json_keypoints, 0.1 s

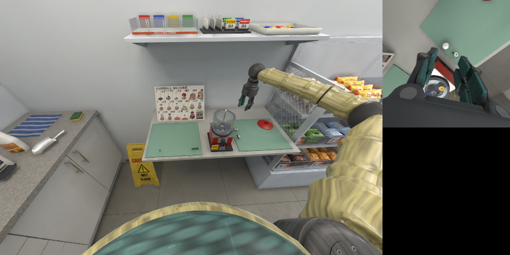R 762 -558 256, 0 0 -100, -94 -33 0, 45. Base. Head -14 44. Camera 130 -21 761, 70 -17 -70, -24 -97 0
{"arm": {"points": [761.6, -558.5, 376.1, 792.6, -547.4, 256.2, 731.2, -568.7, 256.0]}, "base": [0.0, 0.0, 0.000], "head": [-0.242, 0.768]}

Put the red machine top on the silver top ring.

{"arm": {"points": [763.7, -613.0, 342.2, 795.1, -602.6, 222.3, 733.6, -623.9, 222.1]}, "base": [0.0, 0.0, -0.001]}
